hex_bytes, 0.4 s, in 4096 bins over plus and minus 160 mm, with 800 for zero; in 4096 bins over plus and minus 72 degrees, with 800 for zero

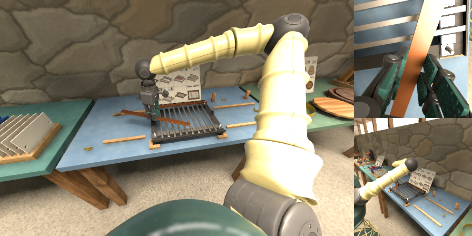R -124 389 478, -1 100 0, -28 0 -96, 25. Base. Head -31 41. Camera 521, 0 65 76, 100 0 0

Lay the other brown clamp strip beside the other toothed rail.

CC37A88077F87FC682FF3800800800800800
